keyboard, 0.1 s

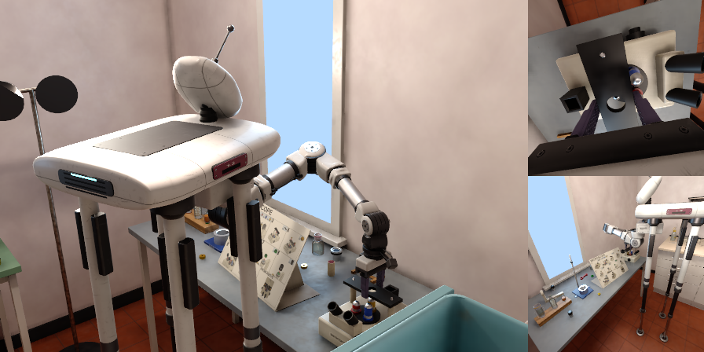R 306 876 1415, -1 100 1, -78 0 -62, 58. Base. Camera 1026, -1 33 94, 100 3 0

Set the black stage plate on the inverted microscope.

> f1 x9
